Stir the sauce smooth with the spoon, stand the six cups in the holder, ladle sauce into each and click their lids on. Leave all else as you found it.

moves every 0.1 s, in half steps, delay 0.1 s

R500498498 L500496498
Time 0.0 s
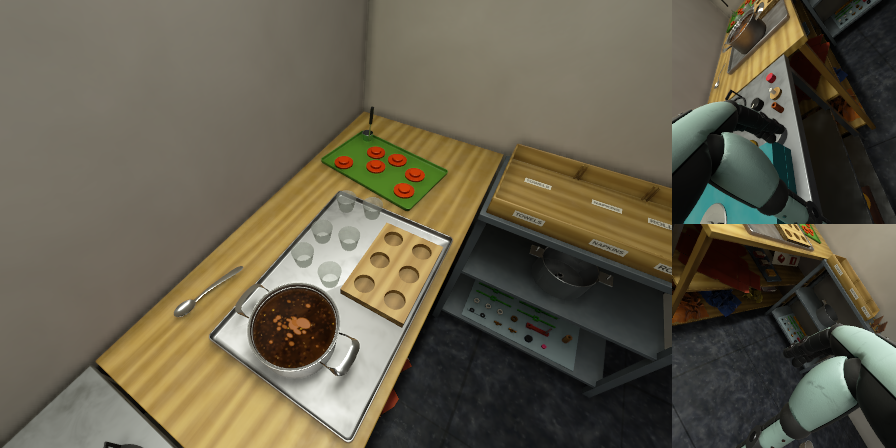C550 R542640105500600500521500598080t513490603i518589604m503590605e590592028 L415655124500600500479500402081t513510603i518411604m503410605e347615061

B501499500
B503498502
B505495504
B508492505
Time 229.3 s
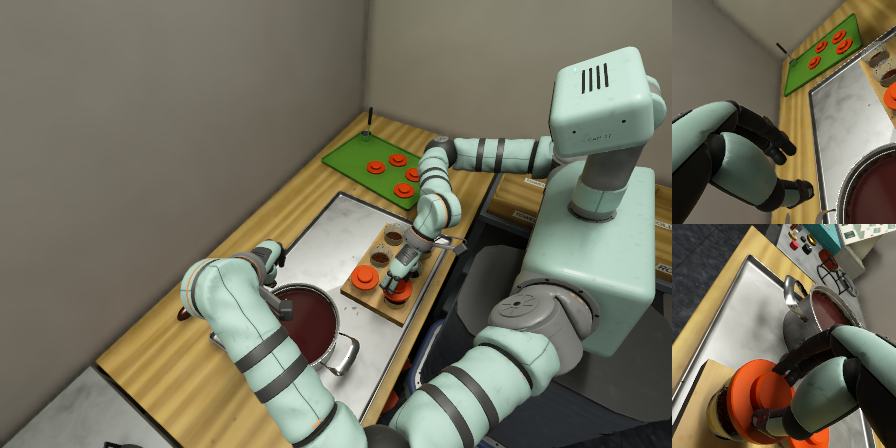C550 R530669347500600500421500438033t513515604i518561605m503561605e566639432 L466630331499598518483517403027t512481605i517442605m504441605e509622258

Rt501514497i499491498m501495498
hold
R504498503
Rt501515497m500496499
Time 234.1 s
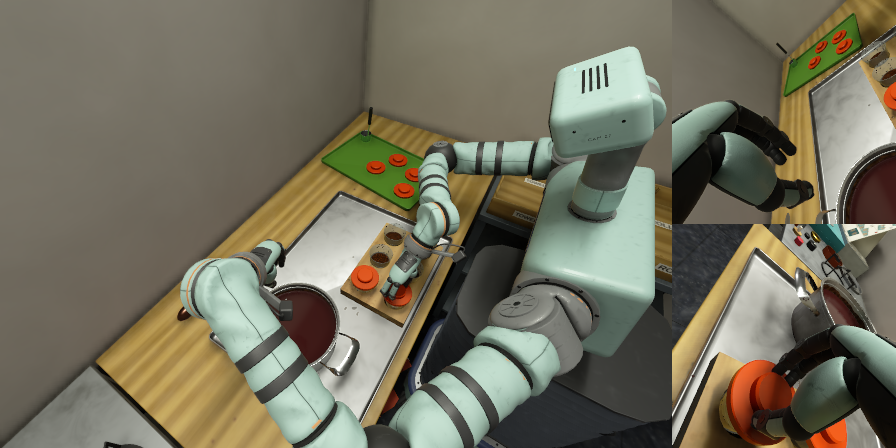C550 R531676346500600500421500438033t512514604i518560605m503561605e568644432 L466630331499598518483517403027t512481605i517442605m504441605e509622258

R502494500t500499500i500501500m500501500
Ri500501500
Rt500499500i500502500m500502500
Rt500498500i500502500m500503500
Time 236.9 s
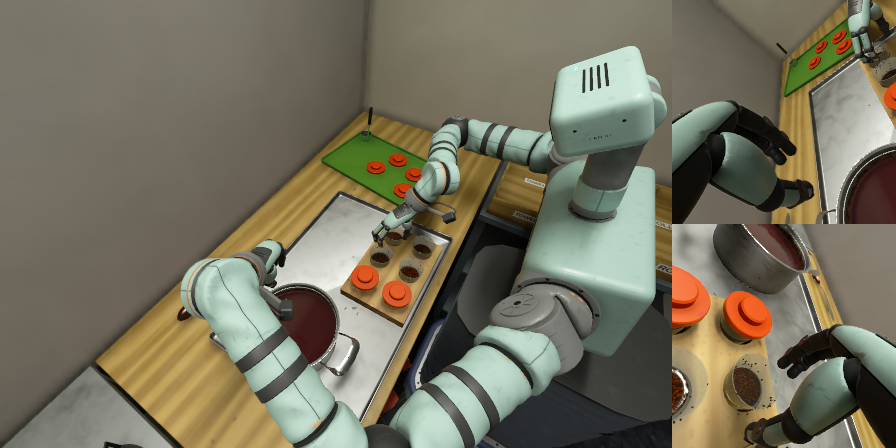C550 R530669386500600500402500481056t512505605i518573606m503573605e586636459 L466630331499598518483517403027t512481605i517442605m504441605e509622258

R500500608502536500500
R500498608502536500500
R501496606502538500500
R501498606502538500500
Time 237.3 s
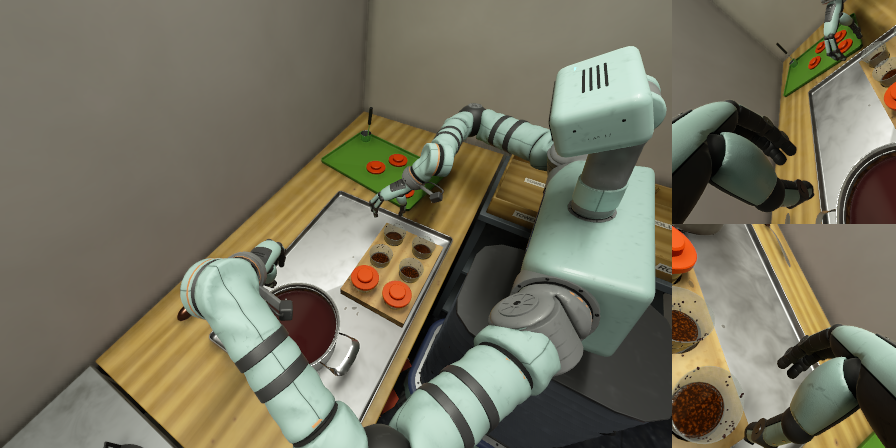C550 R529669410500600500400500510056t512505605i518573606m503573605e600633468 L466630331499598518483517403027t512481605i517442605m504441605e509622258

R501500606502534500500
R501502606500530500500
R501506606500528500500
R501510606502524500500
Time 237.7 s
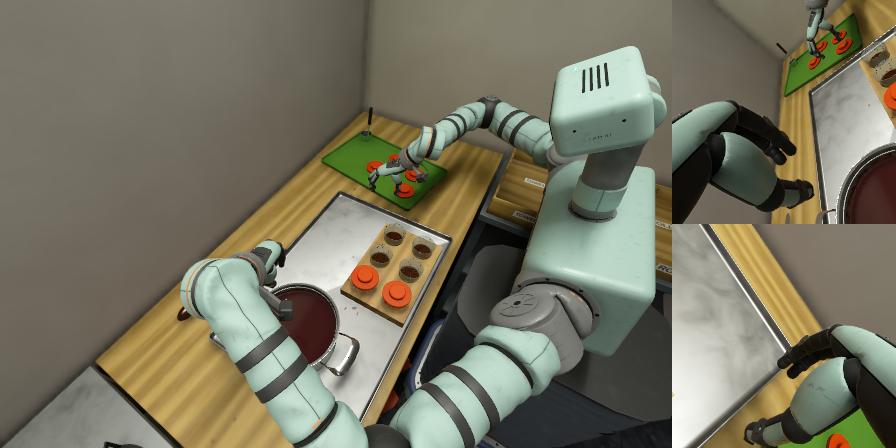C550 R529670433500600499406500534056t512505605i518573606m503573605e611631473 L466630331499598518483517403027t512481605i517442605m504441605e509622258

R501512606502520500500
R501512606502520500500
R501512604502520500500
R503512604500520500500
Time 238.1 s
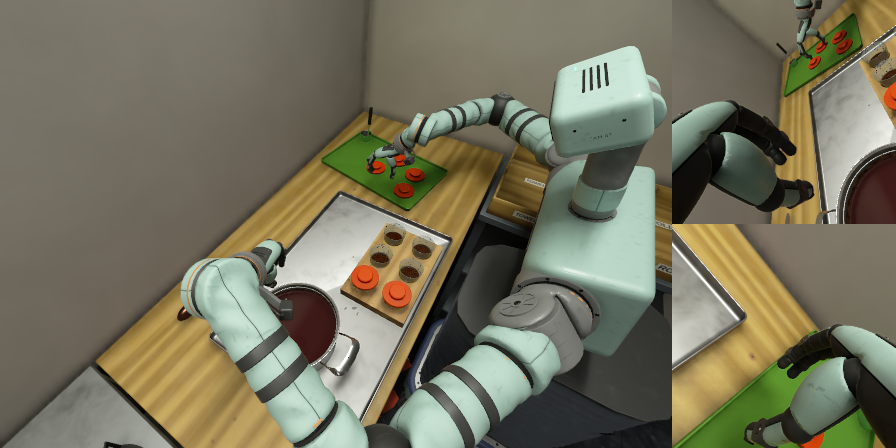C550 R529673457500600500413500549056t512505605i518573606m503573605e620631475 L466630331499598518483517403027t512481605i517442605m504441605e509622258

R501512604500518500500
R502516596502518500500
R502518584502516502500
R501520555502510502500
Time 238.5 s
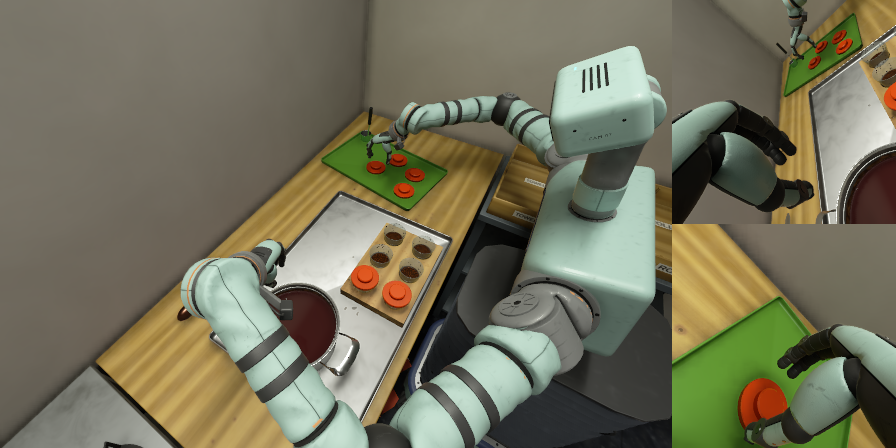C550 R529677479501600500421501561056t512505605i518573606m503573605e623632475 L466630331499598518483517403027t512481605i517442605m504441605e509622258

R500520526502506500500
R501512506
hold
hold
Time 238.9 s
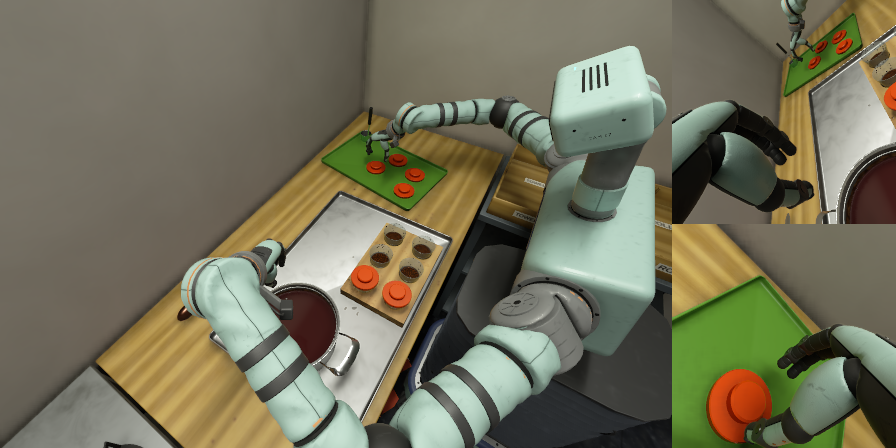C550 R529680485500600500423500564056t512505605i518573606m503573605e622634475 L466630331499598518483517403027t512481605i517442605m504441605e509622258

hold
hold
R502498500
R502502500
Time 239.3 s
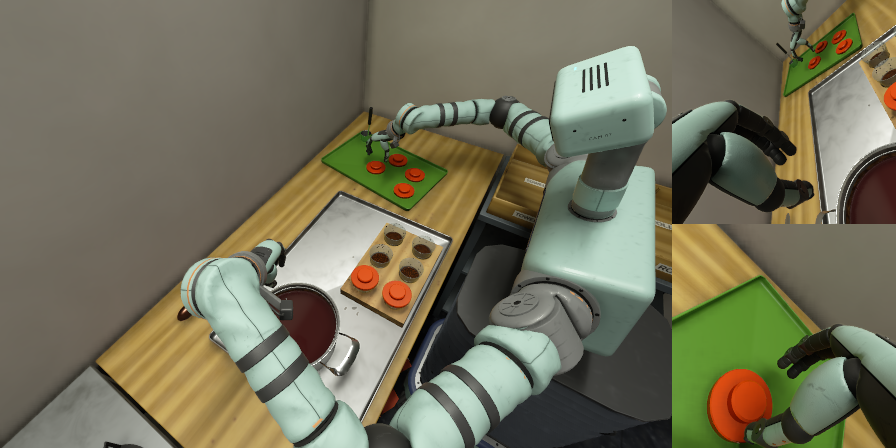C550 R529680485500600500423500564056t512505605i518573606m503573605e622634475 L466630331499598518483517403027t512481605i517442605m504441605e509622258

R500510498
R501522496
R501534496
R500534498t500505500i500496500m500494500
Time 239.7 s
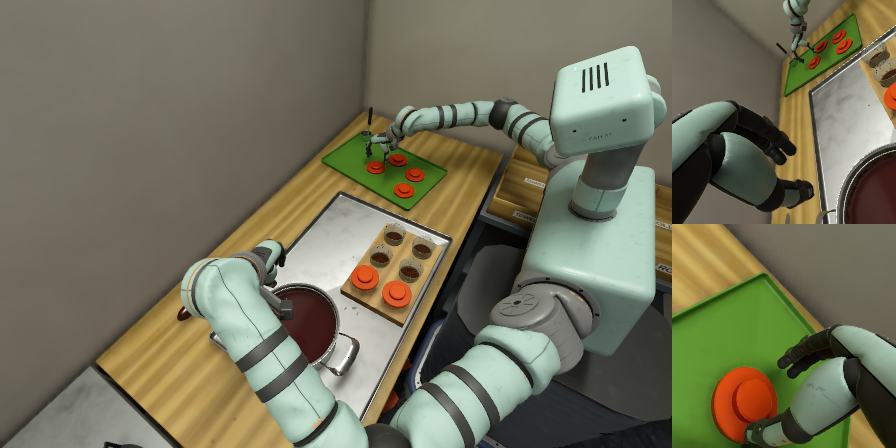C550 R529685484500600500423500564056t512505605i518573606m503573605e622637474 L466630331499598518483517403027t512481605i517442605m504441605e509622258

R502526498t500510500i500491500m500489500
R502516498t500511500i500490500m500488500
Rt500509500i500491500m500495500
Rt500503500m500497500
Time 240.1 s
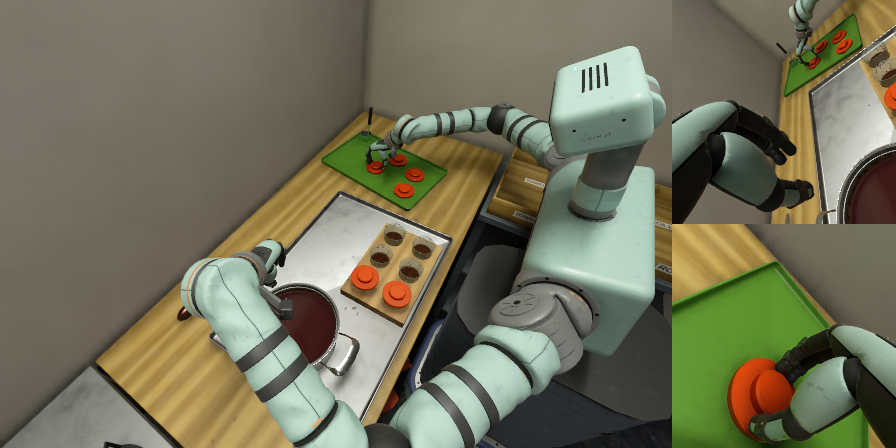C550 R529690484500600500423500564038t512514605i518565606m503563606e622639474 L466630331499598518483517403027t512481605i517442605m504441605e509622258

Ri500498499m500498499
Rt501510498i500494499m501495499
R502492500t502518496i500490498m501493498
R502480500t502520495i500489498
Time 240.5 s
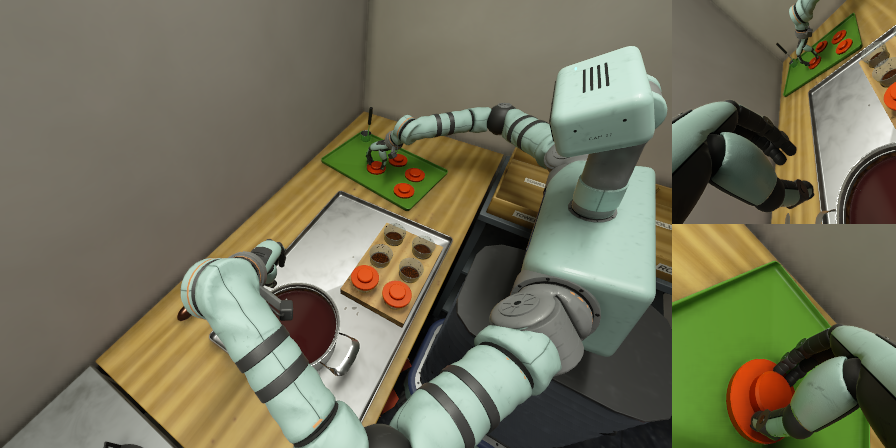C550 R529690484500600500423500564034t512515605i518562605m503562605e622639474 L466630331499598518483517403027t512481605i517442605m504441605e509622258

R503458494500498500500t502521495i499486497m500490498
R502432486500496502500t501520495
R502432462500492502500t501518495i499487497
R504454428500486500500t501516497i500489498m500492498
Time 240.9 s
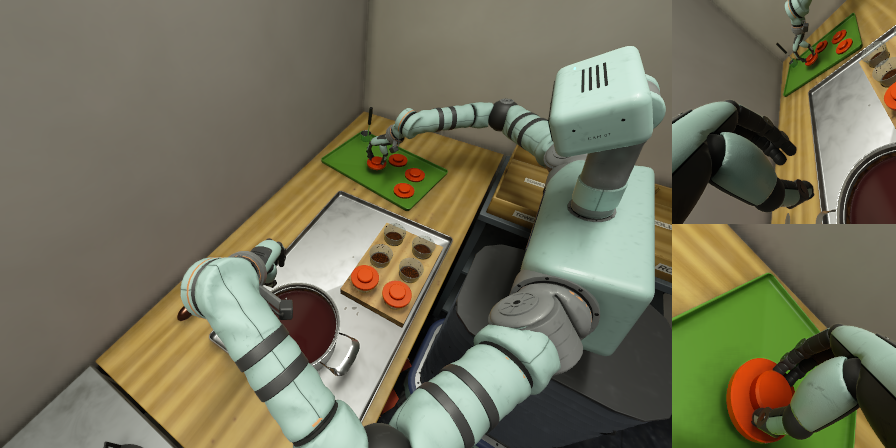C550 R529680482499600500422499562033t513516604i518561605m503561606e622634475 L466630331499598518483517403027t512481605i517442605m504441605e509622258

R504472405498482500500t501514497i500492498m501494498
R503480397498482500500t500512498i500493499
R503482395500482500500t500510498i499495499m501495498
R503482395500480500500t500509499m500495499
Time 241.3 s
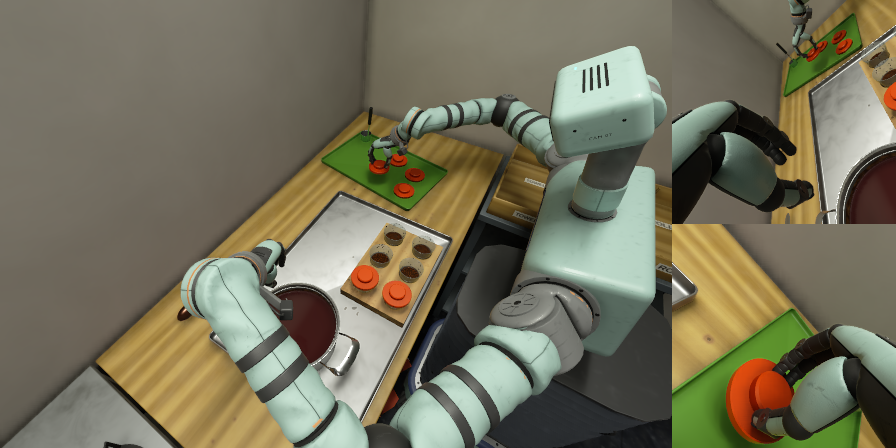C550 R529674461500600500414499552033t513515605i518561605m504561606e619633475 L466630331499598518483517403027t512481605i517442605m504441605e509622258

R503482395498480500500
R503484397498480498500t501513498i500494499
R501484397498478498500t501514498i500493499
R499486394498476500500m500494498
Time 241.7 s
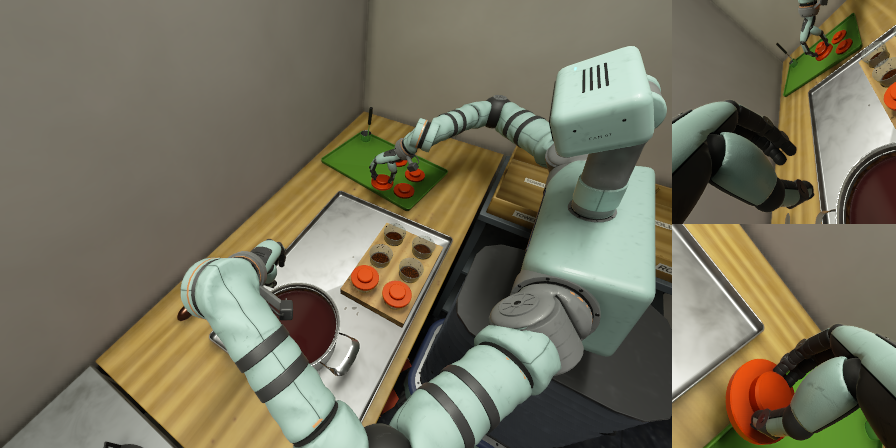C550 R529671438500600500407500538034t513515605i518561605m503561606e610633472 L466630331499598518483517403027t512481605i517442605m504441605e509622258

R499488396500472500500t501512498
R495492398500468500500t500511498i500494499
R493494397498466500500t500510498i500495499m501495499
R493496397498464500500t500509498
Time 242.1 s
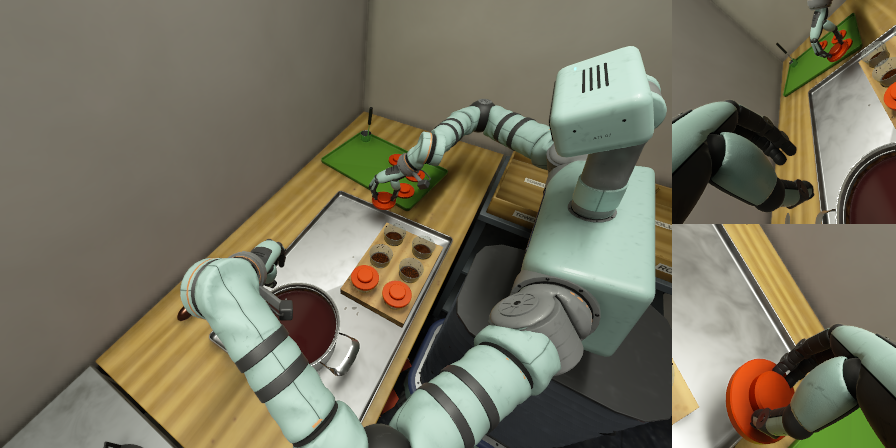C550 R527669412500600500401500513033t513515605i518561605m503561606e598634467 L466630331499598518483517403027t512481605i517442605m504441605e509622258

R493496397498464502500
R493496397498464502500t500512498
R493496399498466500500t501515497i499493498m500494498
R493496408500468500500t501517497i499492498
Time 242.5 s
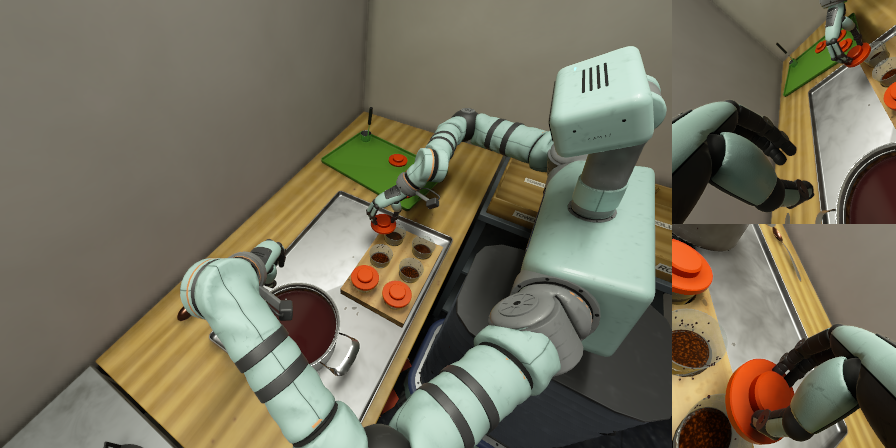C550 R525669392500600500401500489034t513515604i518561605m504561606e584636457 L466630331499598518483517403027t512481605i517442605m504441605e509622258

R496496428500474502500m500493498
R498494453498482502500t501517497i500491499
R502496474498490500500
Rt501516497
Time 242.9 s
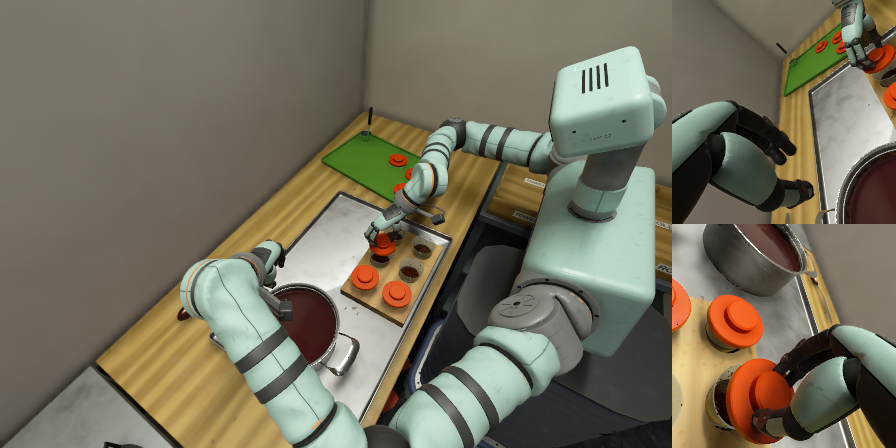C550 R523669378500600500404500472033t513515604i518561605m503561606e578637450 L466630331499598518483517403027t512481605i517442605m504441605e509622258

Rt500514497i499492498
Rt500511498i499494498m500494498
Rt500509499i499495499m500495499
R500502500i499496500
